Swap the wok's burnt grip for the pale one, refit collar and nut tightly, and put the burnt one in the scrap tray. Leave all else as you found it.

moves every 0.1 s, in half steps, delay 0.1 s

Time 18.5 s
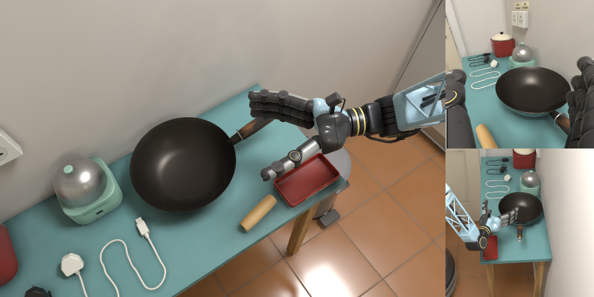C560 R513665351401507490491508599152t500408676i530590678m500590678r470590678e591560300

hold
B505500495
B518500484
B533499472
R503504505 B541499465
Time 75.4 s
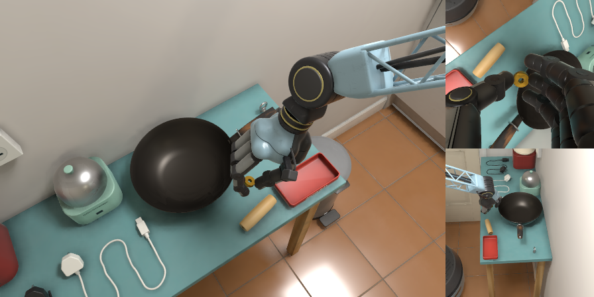C560 R503677326464592482407465508019t500480675i530515677m500523679r470516677e607543296

R444542448510500480500e405484525
R447542453509500482500e405492527
R447546460509500482500e404500530
R449550460509500482500e405510535
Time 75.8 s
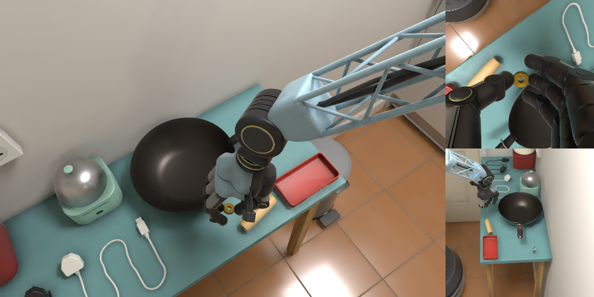C560 R492686316478597489403478505019t500480675i530515677m500523679r470516677e587541302

R448552464509500484500e406520537
R448554464509500484500e405530541
R446556464509502482500e401542548
R446560464509502484500e401552548
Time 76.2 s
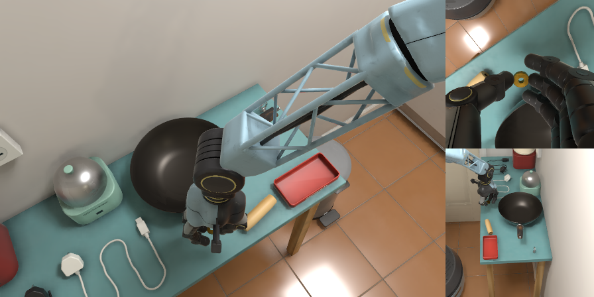C560 R483696309488599494401489504019t500480675i530515677m500523679r470516677e572546308

R453562470510500486500e400546536
R465564475507500490500e403536520
R479560486e421522506
R493550496
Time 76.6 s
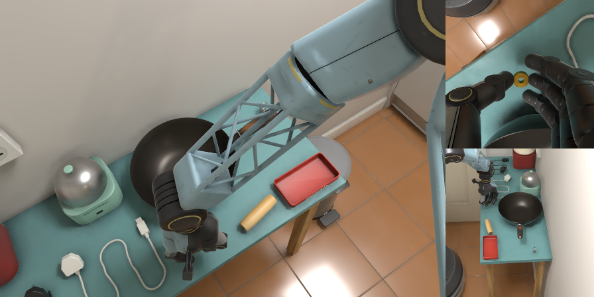C560 R473709303499600499400499505019t500480675i530515677m500523679r470516677e552555316

R502526501
hold
hold
hold
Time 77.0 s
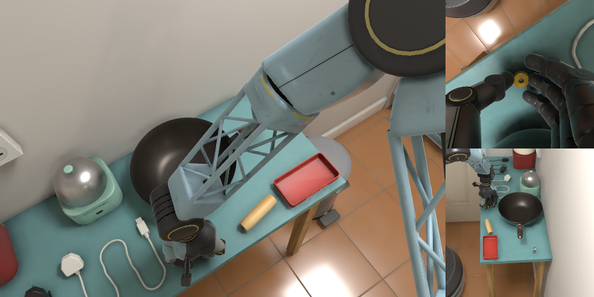C560 R473716303500600500400500505019t500480675i530515677m500523679r470516677e545558317

R500500500
R500504500
R500506500
R500506500
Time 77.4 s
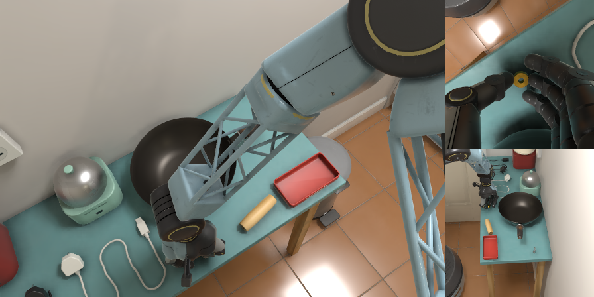C560 R473717303499600500400499505019t500480675i530515677m500523679r470516677e545558317

R500506500
R500506500
R500500500
hold
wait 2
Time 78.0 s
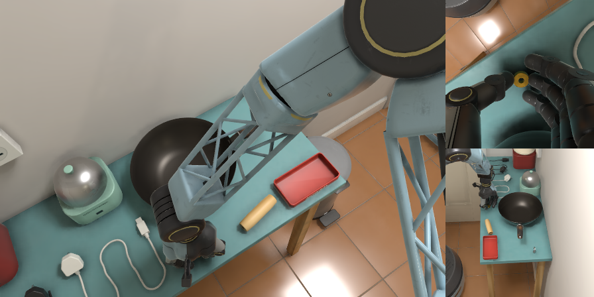C560 R472717303499600500400499505019t500480675i530515677m500523679r470516677e545559318

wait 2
Rm500491498
Rt500502499m500496499
Rt500499500m500501500
Ri500501500r500501500
Rm500501500
Rt500499500i500502500m500501500r500502500
Rt500498500i500503500m500502500r500503500
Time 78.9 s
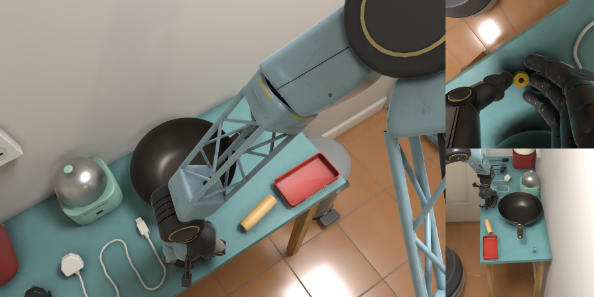C560 R472717303499600500400499505022t500478675i530515677m500524679r470516677e545558318

Rt500494500i500507500m500506500r500507500
Rt500489500i500511501m500509499r500510501
Rt500488500i500510501m500509499r500509501
Rt500489500i500507501m500504499r500506501
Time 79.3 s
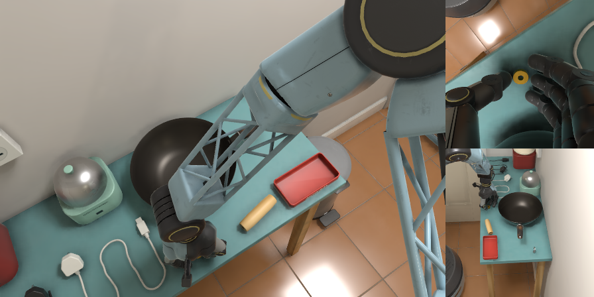C560 R472717303499600500400499505034t500472675i530523677m500530678r470524677e545558318

Rm500499500
Ri500502500m500496500r500502500
hold
Rt500500501i500501500r500501500
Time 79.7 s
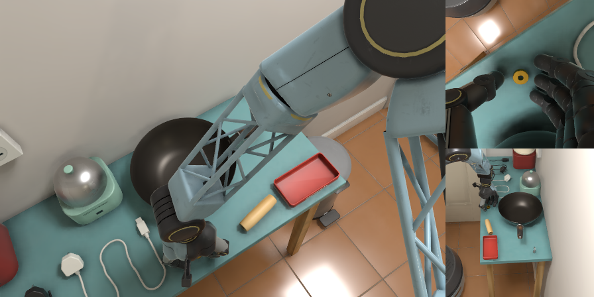C560 R472717303499600500400499505043t500464675i530528678m500531678r470528678e545559318

Rt500501500
Rt500502500
Rt500503500
R502480501t500504500
R504448501502500501500t500501500i500503500m500503500r500503500
R516420509504506499500t500496500i500507500m500506500r500507500
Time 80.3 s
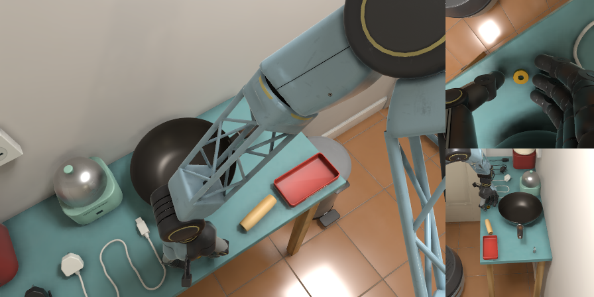C560 R473715303499600500400499505039t500467676i530529678m500529678r470529678e547555315

R536410521506512500500e563430448
R551408532508518500500e576426439
R558406536508522502500
R560406538510522501500
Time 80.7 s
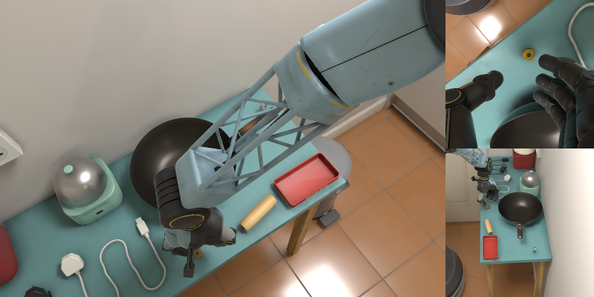C560 R479698307499600505401499512048t500463676i530535678m500535678r470535678e557543306

R558408544510524501500
R558414550512526501500
R560420559512530501500e544446413
R557428569515532500500e533456422
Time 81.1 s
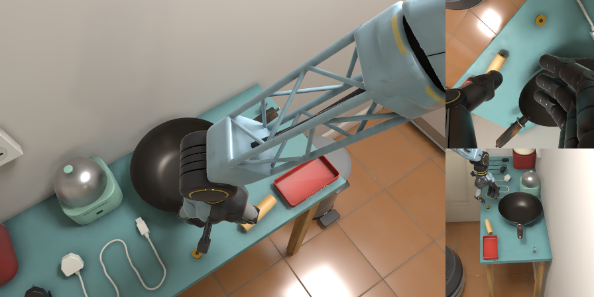C560 R492677317499599514405495531049t500462676i530536678m500535678r470536678e572525282

R554436578516534501500e517466434
R548452585516536501500
R543466589518536501500
R533486595518536501500
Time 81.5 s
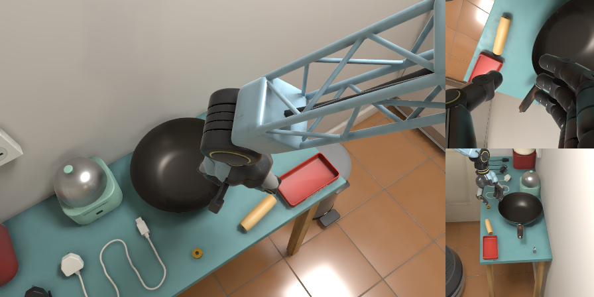C560 R502666331502597523414490550049t500462676i530536678m500535678r470536678e574521273

R523504598518536501500e478514531
R514526602518536501500e474530559
R506546602518534501500e465542577
R495560596516530501500
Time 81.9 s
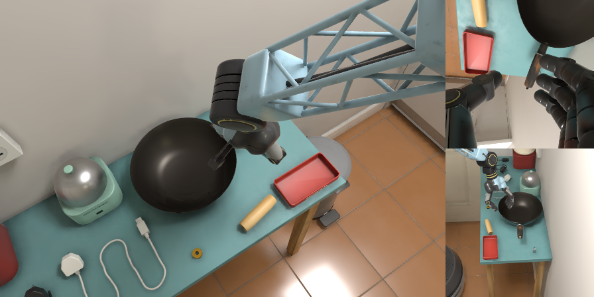C560 R508667355509593534432481571049t500462676i530536678m500535678r470536678e569525283

R493564590516528501500
R495564574514520502500
R500558550510512501500
R504540528
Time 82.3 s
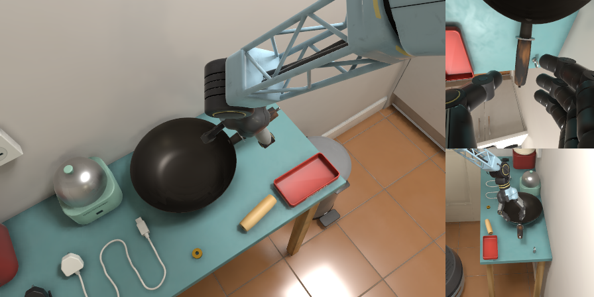C560 R507680372515590540446473580049t500462676i530536678m500535678r470536678e562536298

R501520511
hold
hold
R501504502
